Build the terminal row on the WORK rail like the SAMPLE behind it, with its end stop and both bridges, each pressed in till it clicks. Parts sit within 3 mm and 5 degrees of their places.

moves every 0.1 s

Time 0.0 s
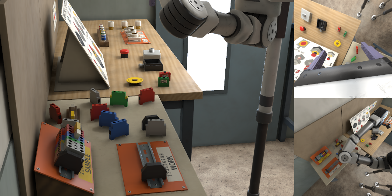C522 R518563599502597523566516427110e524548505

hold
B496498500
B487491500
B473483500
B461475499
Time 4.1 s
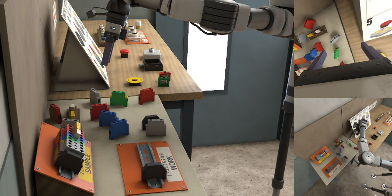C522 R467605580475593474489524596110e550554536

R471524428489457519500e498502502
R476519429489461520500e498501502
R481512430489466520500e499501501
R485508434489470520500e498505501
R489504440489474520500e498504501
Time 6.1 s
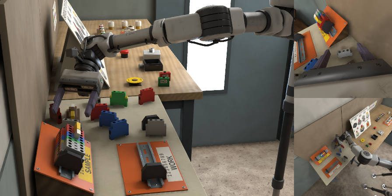C522 R450617513479554419403500525077e547560538

R500513494
R500511498
R500508500
R500505501
R500503500
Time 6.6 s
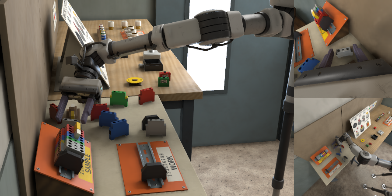C522 R450622512480554418403500524061e546563538

hold
R500501500500500500471
hold
hold
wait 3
R500493500
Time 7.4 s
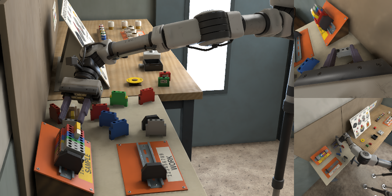C522 R450622512480554418403500524043e546564538

R502485498
R511478492500499500500
R521477484500496500500
R534481475500493500500
R542487469500490500500
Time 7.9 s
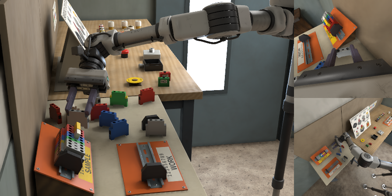C522 R458612506484554418402500519043e553557532

R548493465500488500500
R548496465500488500500
R548499465500488500500
R548500465500488500500
R548500465500488499500
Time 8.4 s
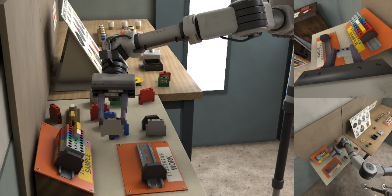C522 R483611488501554416400499499043e568552520

R547501465500488499500
R540502469500491500500
R532503474500494500500
R523503481500497500500
R515503486500498500500
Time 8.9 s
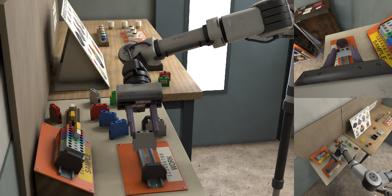C522 R501612473513554417401500485043e580551514

R507502492
R503502495
hold
hold
hold
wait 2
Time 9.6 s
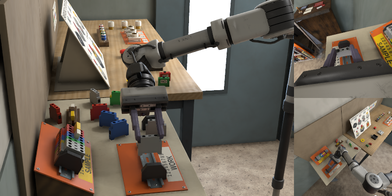C522 R503612470513554417401500484043e582551513

R501504493
R502508485
R504511479499501500500
R503511479
R503509482
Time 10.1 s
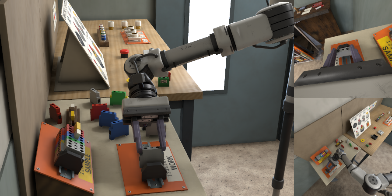C522 R505617462513554417401500485043e583554512

R502507487
R502505492
R501503496
R500504498
R500506499
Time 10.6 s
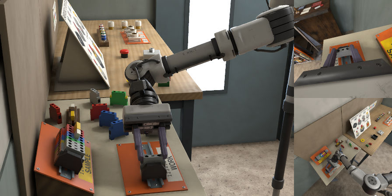C522 R505620459513554417401500485043e583556511

R500509500
R500511500
R500514500
R500517500501500499500
R499517499
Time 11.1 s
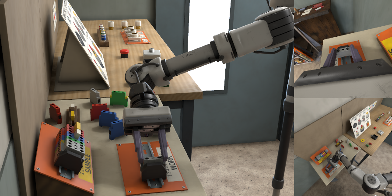C522 R505620459513551415401499485044e582558512

hold
hold
R500513500
R500508500
R499503500
R499499501
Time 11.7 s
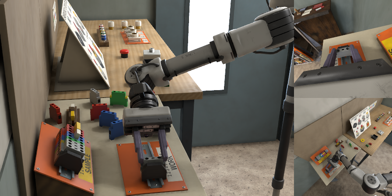C522 R505621459513552415401500485043e582557512

R499498501
hold
hold
R500500500500500500500
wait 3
R500500501500500500512
hold
hold
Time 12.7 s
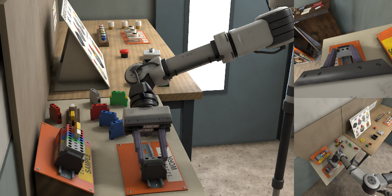C522 R505621459513553416401500485043e583557511

hold
hold
R500500500
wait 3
R499494505501500500500
R498488512
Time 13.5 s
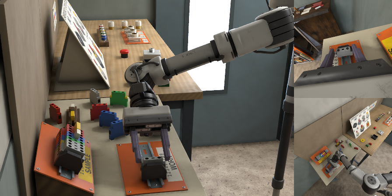C522 R505620460513553416401500485055e583557511

R498485524501501500500
R499488534500502500506
R500492546501503500500
R501494555501503500500
R502496559502503500500
